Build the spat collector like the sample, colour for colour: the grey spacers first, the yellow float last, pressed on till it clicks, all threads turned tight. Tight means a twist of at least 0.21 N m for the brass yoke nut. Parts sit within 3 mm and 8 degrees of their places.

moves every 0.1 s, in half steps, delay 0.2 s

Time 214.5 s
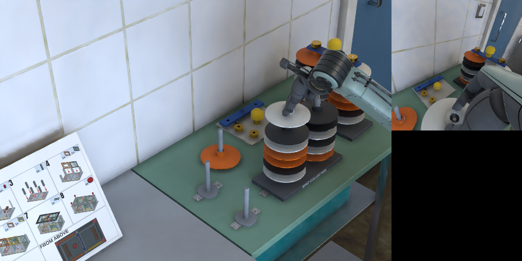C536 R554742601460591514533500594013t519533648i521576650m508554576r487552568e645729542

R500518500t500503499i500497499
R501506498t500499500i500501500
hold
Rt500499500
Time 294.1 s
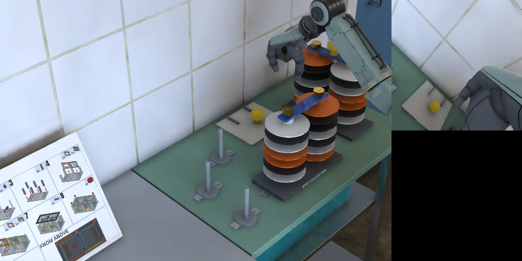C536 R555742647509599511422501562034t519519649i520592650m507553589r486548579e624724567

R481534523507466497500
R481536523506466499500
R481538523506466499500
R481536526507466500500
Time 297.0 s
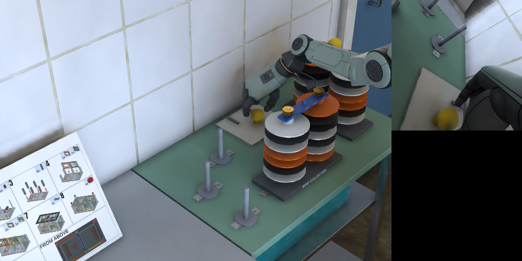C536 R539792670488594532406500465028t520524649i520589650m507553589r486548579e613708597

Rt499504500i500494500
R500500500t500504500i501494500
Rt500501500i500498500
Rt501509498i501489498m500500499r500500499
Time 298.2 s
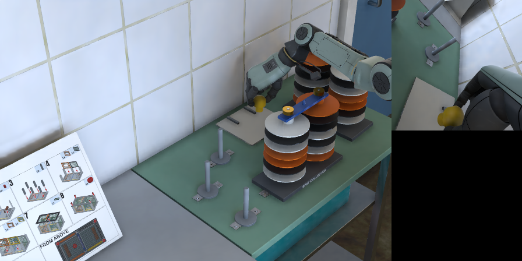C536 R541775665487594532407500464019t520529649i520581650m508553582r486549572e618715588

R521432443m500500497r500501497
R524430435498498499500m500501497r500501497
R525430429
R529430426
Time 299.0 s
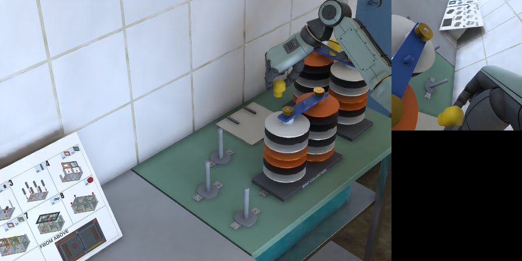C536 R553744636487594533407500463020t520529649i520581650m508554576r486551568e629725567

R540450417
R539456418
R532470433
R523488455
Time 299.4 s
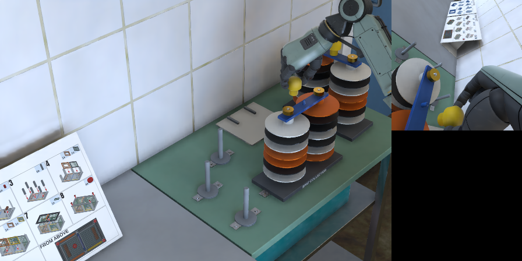C536 R561733617488594533407500464020t520529649i520581650m508554576r486551568e634728557

R512500477
R503502492
hold
R500500500
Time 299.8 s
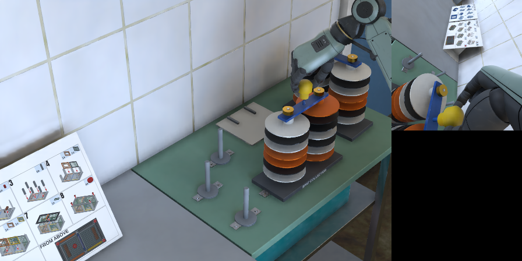C536 R565731611488594532407500464020t520529649i520581650m508554576r486551568e637729552

hold
hold
R502504501
R503508499
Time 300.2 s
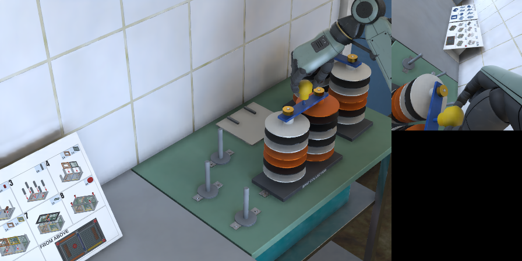C536 R565731611488594532407500464020t520529649i520581650m508554576r486551568e637729553

R503508499
R500508500
R500508500
R500508500
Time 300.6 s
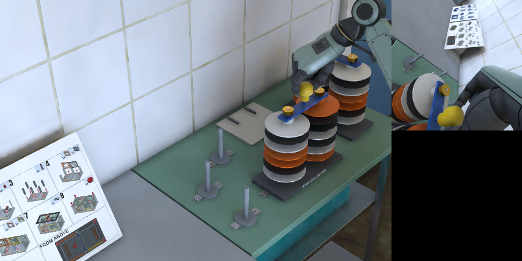C536 R565733611488594532407500464020t520529649i520581650m508554576r486551568e638729551

hold
hold
hold
hold
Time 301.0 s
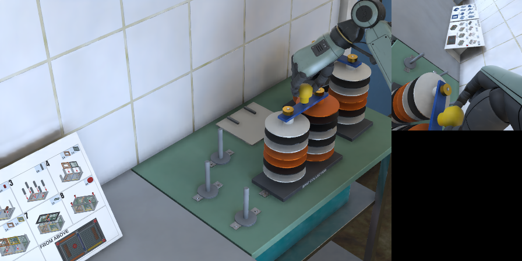C536 R565734611488594532407500464020t520529649i520581650m508554576r486551568e638729551

hold
R503500499
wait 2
R502508501t503530491i505470490r500501500
R502516501t504536487i507464486
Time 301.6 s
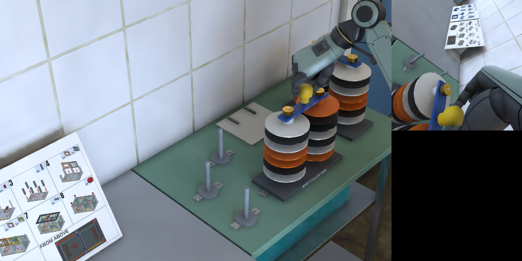C536 R565734611488594532407500464020t520529649i520581650m508554576r486551568e639729551

R501520498t504537487i507463485
R501520498
R502522501
R500528500
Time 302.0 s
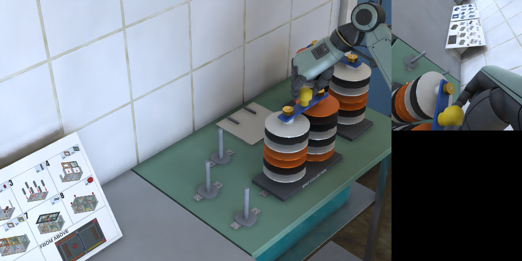C536 R565737610487594532407500464019t519530648i520582650m508554576r486552568e640729549

R500528500
hold
R501518503
R501506503
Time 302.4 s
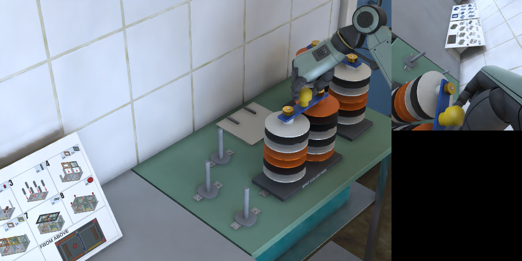C536 R565737610487593533407499464018t518530648i520582650m508554576r486552568e640729548

R499502502
R500498500
hold
hold
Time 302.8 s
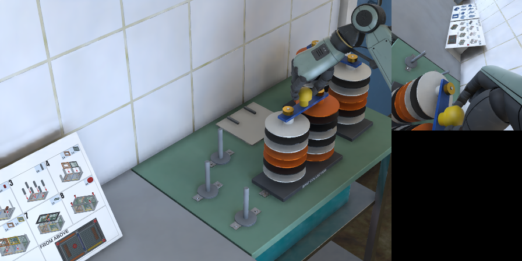C536 R565737610488594532407500464019t519530648i520582650m508554576r486552568e640729549

R502498501t503530490i505469489m500500499r500500499
Rt502523494i504476493r500501499
Rt501515497i503483496m500501499
R502496501t501512498i502487497
R502494501t500509498i501489498
R500492500t500507498i501491498
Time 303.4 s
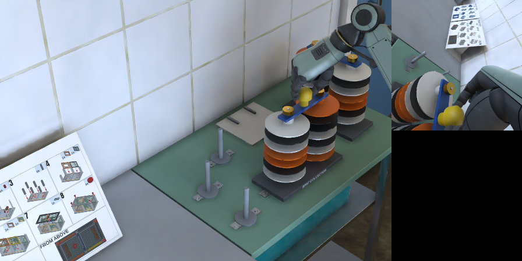C536 R565737611488594532407500464020t519529649i520582650m508554575r486552567e639729549

R500490500t500506499i501492499m500499501r500499501
R502488501t499505499i501493499m500499502r500499502
Rt499505499m500499503r500498503
Rt499504499i500494498m500499504r500499503
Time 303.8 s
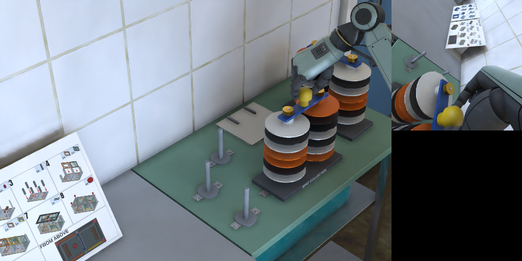C536 R565736611488594532407500464021t519528649i520583651m508554576r486552568e639729550

R501496498m500499504r500499503
Rt499503500m500499504r500499503
Rt500503500i501496500m500500502
R503496499t500501500i500499500m500500499r500500499
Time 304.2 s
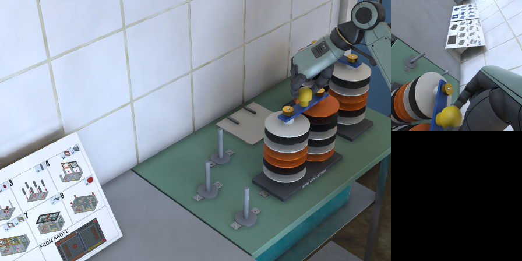C536 R565735611488594532407500464021t519528649i520583650m508552581r486550572e639729550

R503494499t500500499i500501500r500501498
R500494500t500499500m500500498
R500492500
R501482498t500498500i500501500
R500470500t500497500i499503500
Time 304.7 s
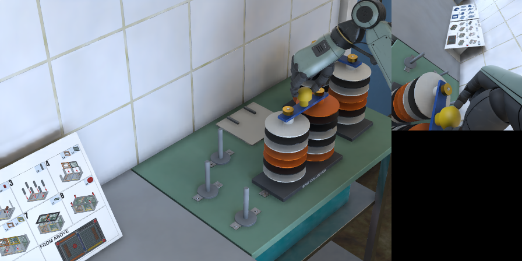C536 R565734611488594532407500464022t519527649i520585650m508553580r486551570e638729551

R496468507t500494500i499507500m500500503r500499503
R492470514t501491500i500509500m500500506r500498506
R484464526t500492500i500508500m500500507r500499506
R479456534t500495500m500500507r500499506
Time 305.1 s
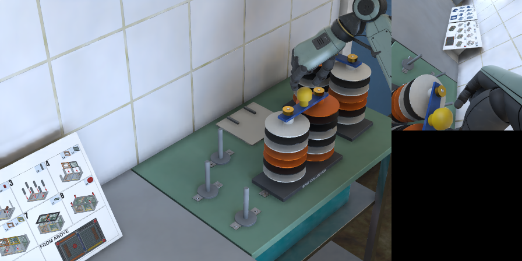C536 R565728611488594532407500464029t519523649i519589650m508552581r486550572e635728556

R480458532t500498500
R484466526
R492480514
Rr500500501
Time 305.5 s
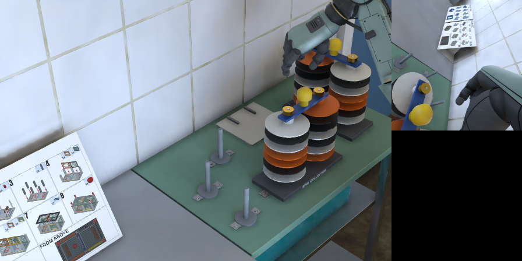C536 R560719618488594532407500464038t519517649i519596650m508552589r486549579e627725567

Rm500500501
hold
hold
hold
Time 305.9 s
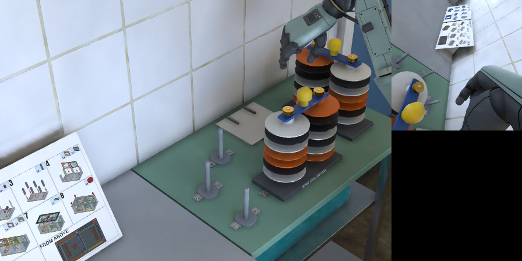C536 R560717619488594532407500464038t519516649i519596650m508552589r486548580e627725568

hold
hold
hold
hold
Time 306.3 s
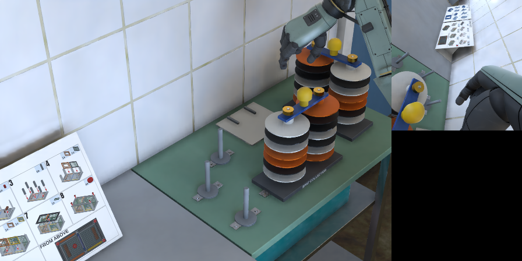C536 R560717619488594532407500464038t519516649i519596650m508552590r486548580e627725568

hold
hold
hold
hold
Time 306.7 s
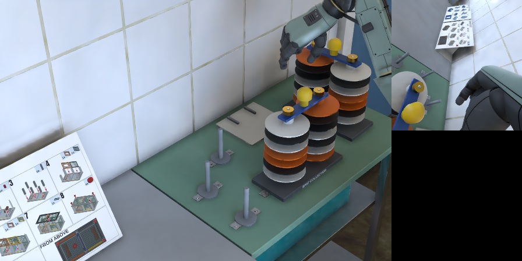C536 R560717619488594532407500464038t519516649i519596650m508552590r486548580e627725568

hold
hold
hold
hold
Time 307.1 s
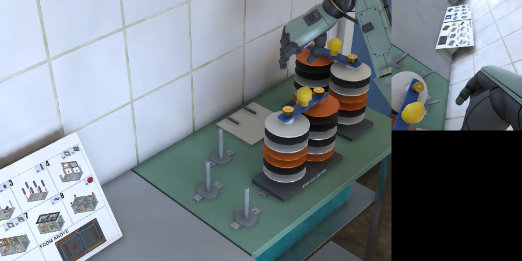C536 R560717619488594532407500464038t519516649i519596650m508552590r486548580e627725568

done
